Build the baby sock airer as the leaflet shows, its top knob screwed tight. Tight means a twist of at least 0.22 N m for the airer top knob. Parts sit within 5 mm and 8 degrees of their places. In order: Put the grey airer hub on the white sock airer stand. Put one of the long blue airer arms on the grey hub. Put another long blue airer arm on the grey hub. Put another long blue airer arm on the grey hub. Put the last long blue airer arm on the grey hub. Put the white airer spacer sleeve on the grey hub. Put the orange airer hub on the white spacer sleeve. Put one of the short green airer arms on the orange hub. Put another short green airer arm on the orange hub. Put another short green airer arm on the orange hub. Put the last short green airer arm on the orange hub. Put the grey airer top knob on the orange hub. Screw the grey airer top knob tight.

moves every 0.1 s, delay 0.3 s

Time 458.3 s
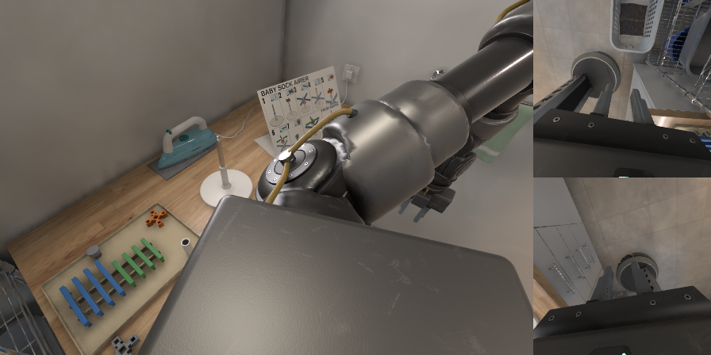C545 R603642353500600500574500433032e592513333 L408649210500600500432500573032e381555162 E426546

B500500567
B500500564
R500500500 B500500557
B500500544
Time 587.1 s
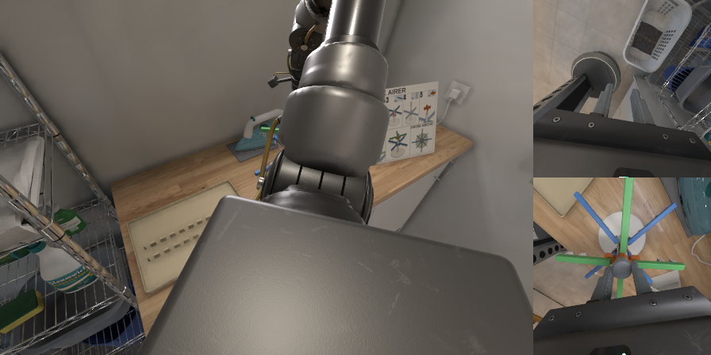C545 R528608415501600500504500600032e536493368 L408649210500600500432500573032e381556162 E426546

R500500501501558500500
R500500501501559500500
R500500501501559500500
R501500502501559500500
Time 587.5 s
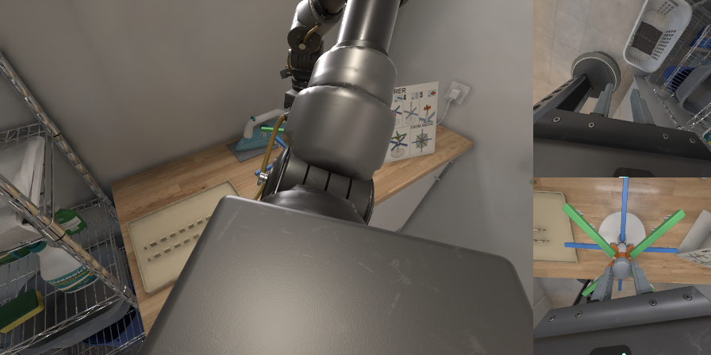C545 R528608415500600499582500557032e545497368 L408649210500600500432500573032e381556162 E426546

R501500502501558500500
R501500502501559499500
R501500502500559499500
R502500502500558499500
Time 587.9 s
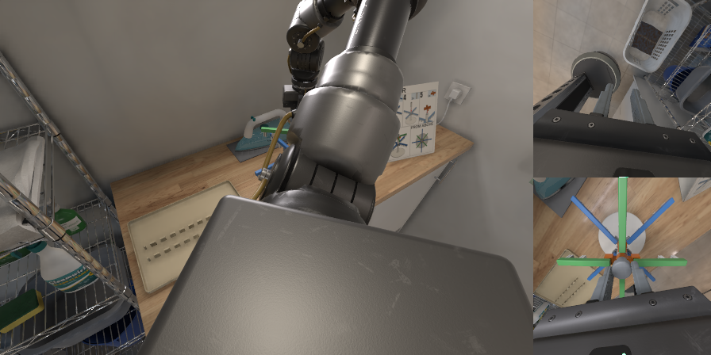C545 R527608415500600500598500479032e551501368 L409649210500600500432500573032e381556162 E426546

R502500501500558499500
R502500501500559499500
R502500501500560499500
R503500500500559499500
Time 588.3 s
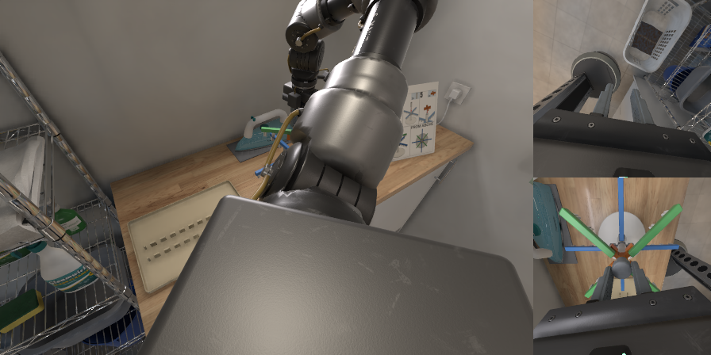C545 R527608415499600500552500415032e556506368 L409649210500600500431500573032e381556162 E426546

R503500500500559499500
R503500500500558499500
R503500500500559499500
R503500499500558500500
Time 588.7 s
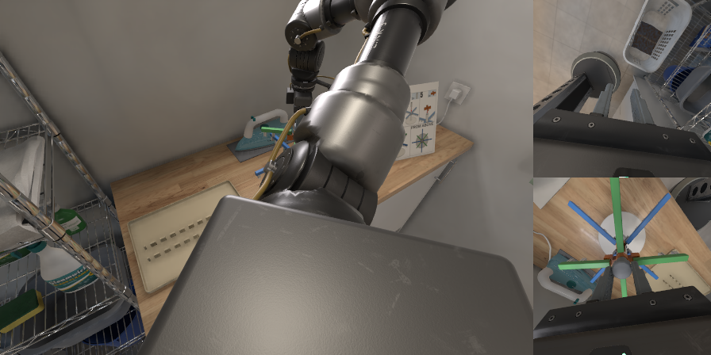C545 R527608415500600500472500404032e560510368 L409649210500600500432500573032e381556162 E426546

R503500499500559500500
R502500499500559500500
R502500499499558500500
R502500498499555500500
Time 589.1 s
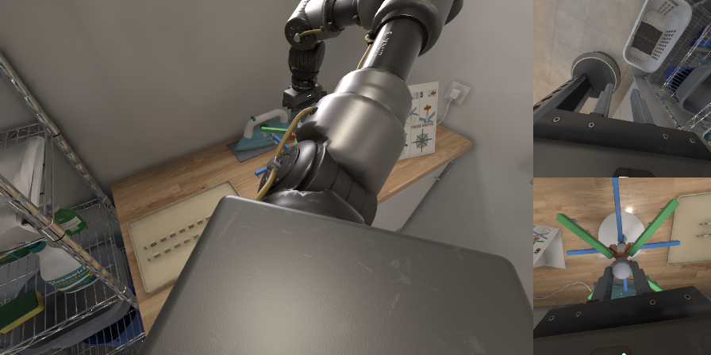C545 R527608415500600500410500456032e563515369 L409649210500600500432500573032e381556162 E426546

R502500498500536500500
R501500498500515500500
hold
hold
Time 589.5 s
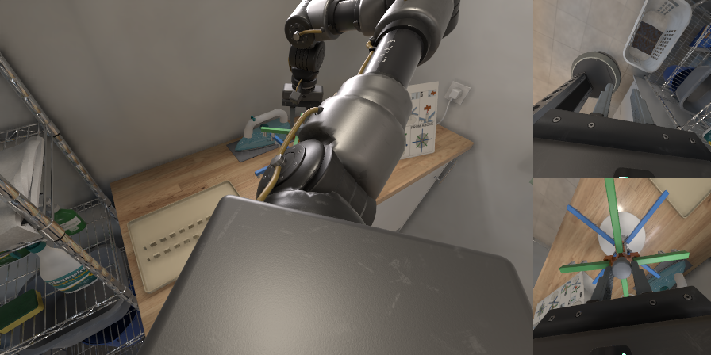C545 R527608415500600500403500524032e564519369 L409649210500600500432500573032e381556162 E426546

R501500498500499500510
R501500498500499500509
hold
hold
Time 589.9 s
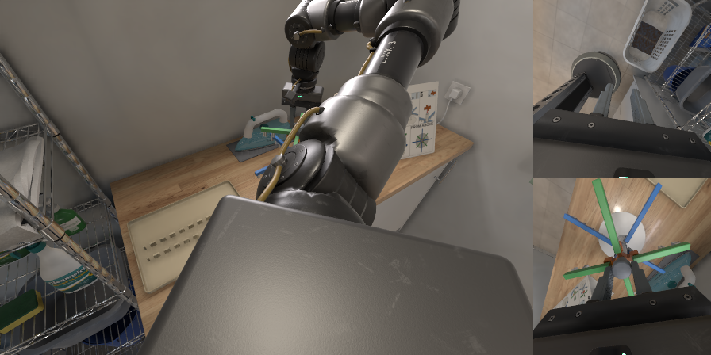C545 R527608415500600500404500527032e564519369 L409649210500600500431500573032e381556162 E426546

R500500500500496500500
R500500500500477500500
R500500500500456500500
R500499500500444500500
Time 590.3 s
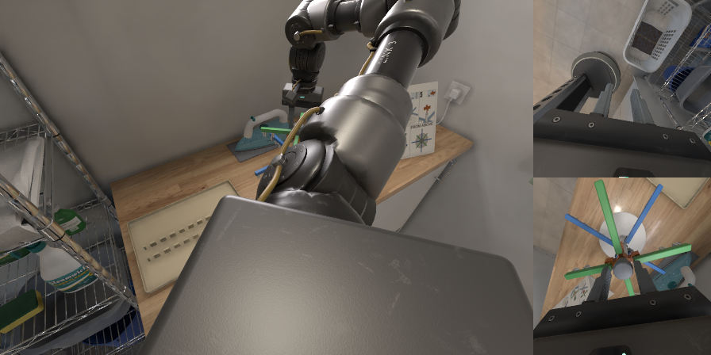C545 R528608415500600500403500525041e564519370 L408649210500600500432500573032e381556162 E426546

R500499500500442500500
R500500500500442500500
R500500500500441500500
R500500500500441500500
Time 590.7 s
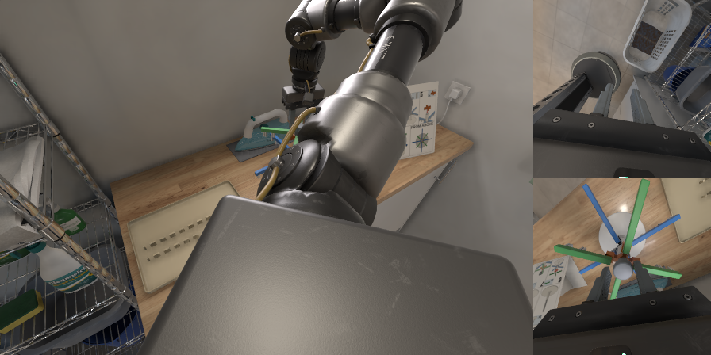C545 R528608415500600500410500457041e562515369 L408649210500600500432500573032e381556162 E426546

R500499500500441500500
R500500499500442500500
R500500499500442500500
R500500500500441500500
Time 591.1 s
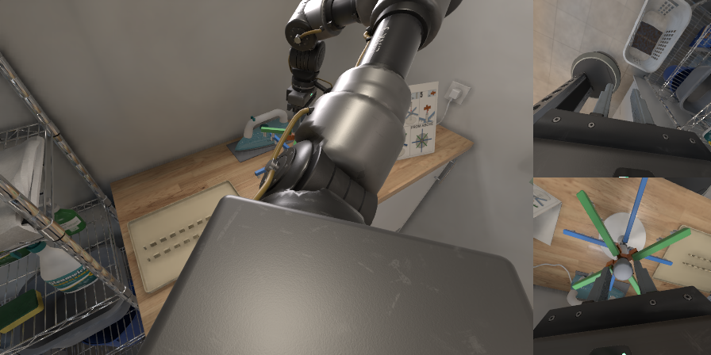C545 R528608415500600500461500408041e560512369 L408649210500600500432500573032e381556162 E426546

R500499500500441500500
R500499500500441500500
R500500500500442500500
R500500500500442501500
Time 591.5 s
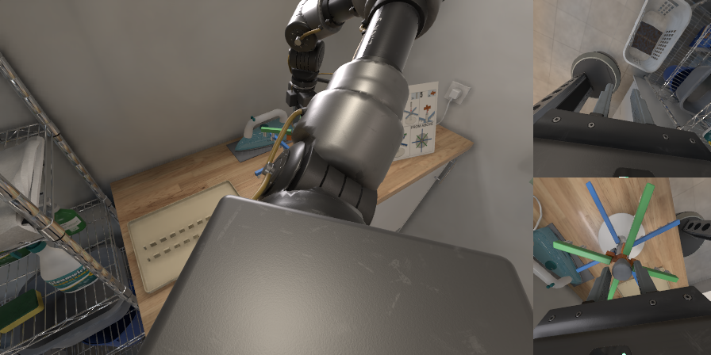C545 R528608415500600500549499413041e555506368 L408649210500600500432500573032e381556162 E426546

R500500500500442501500
R501499500500441500500
R500500499500441500500
R500500499500441501500
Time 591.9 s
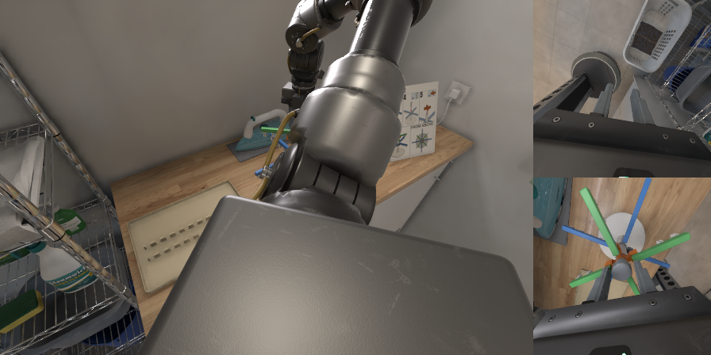C545 R528608415500600500597500477041e551501368 L408649210500600500432500573032e381556162 E426546

R500500500500441501500
R500499500500442500500
R500499500500442500500
R500500500500442500500
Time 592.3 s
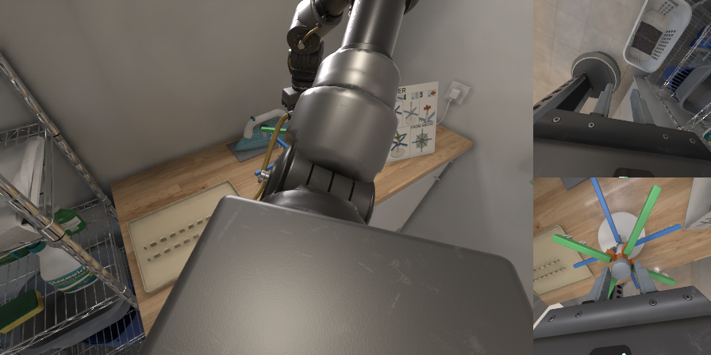C545 R528608415500600500588500547041e547498368 L409649210500600500432500573032e381556162 E426546

R500500500500441501500
R500500499500442501500
R500499500500442500500
R500499500500442500500
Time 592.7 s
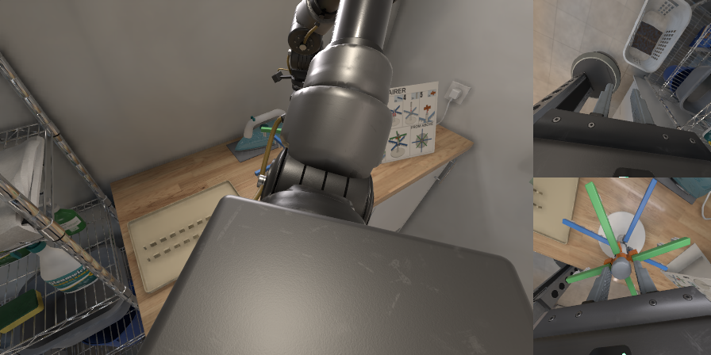C545 R528608415500600500516500599041e539494368 L409649210500600500432500573032e381556162 E426546

R500500500500445500500
R500500499500464500500
hold
hold
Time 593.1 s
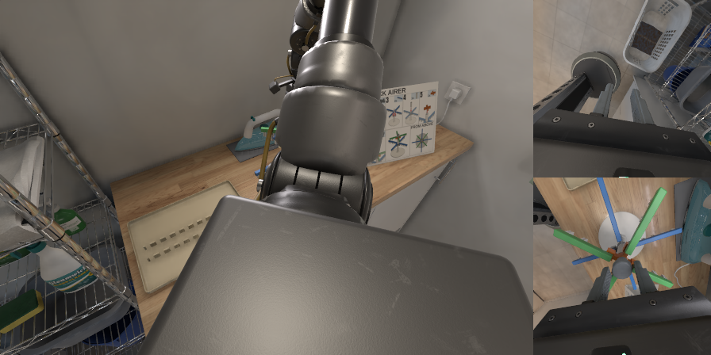C545 R528608415500600500439500579041e532491368 L408649210500600500431500573032e381556162 E426546

R501500500500500501460
hold
hold
hold
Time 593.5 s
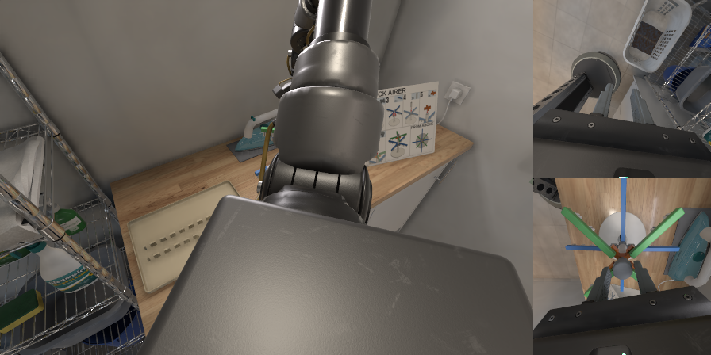C545 R528608415500600500429500571041e531491368 L408649210500600500432500573032e381556162 E426546

R500500499
hold
R500500499500504500500
R500500499500523500500
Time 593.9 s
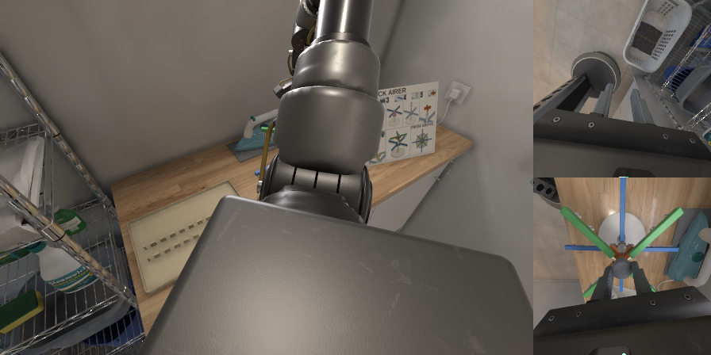C545 R528608415500600500429500571032e531491368 L409649210500600500432500573032e381556162 E426546

R500500499500544500500
R500500499500556500500
R500500499500559500500
R500500499500558500500
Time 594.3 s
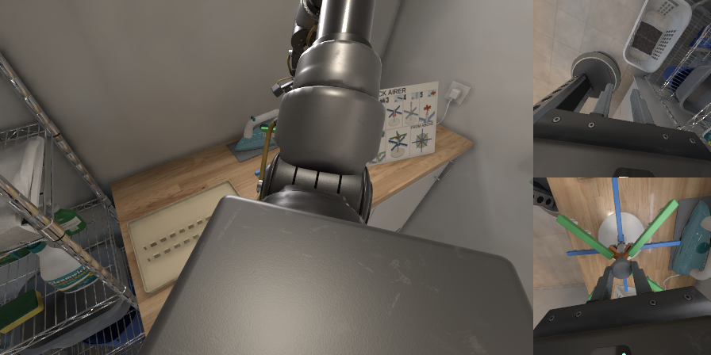C545 R528608415500600500454500589032e534492368 L409649210500600500432500573032e381556162 E426546

R500500500500558500500
R500500500500559500500
R500500500500558500500
R500500501500559500500
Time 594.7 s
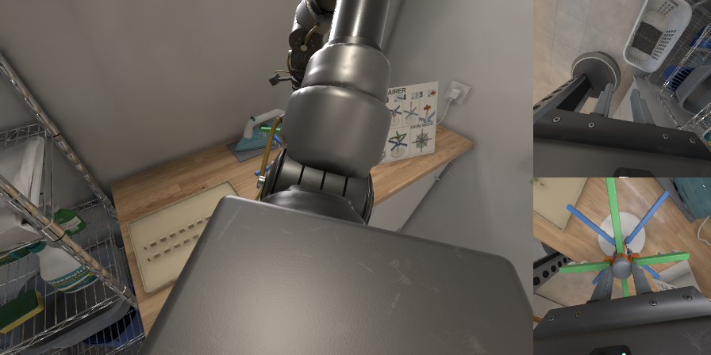C545 R528608415500600500534500594032e540494368 L408649210500600500432500573032e381556162 E426546

R500500501500559500500
R500500501501559500500
R501500501501559500500
R501500502501559500500
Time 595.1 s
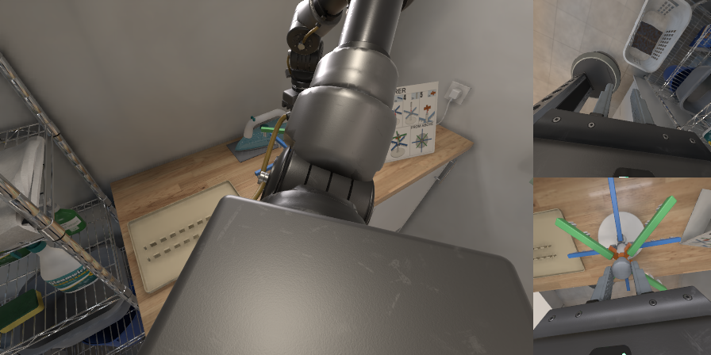C545 R527608415501600500587500549032e545497368 L408649210500600500431500573032e381556162 E426546

R501500502501558500500
R501500501501558500500
R502500501501558500500
R502500501500559500500
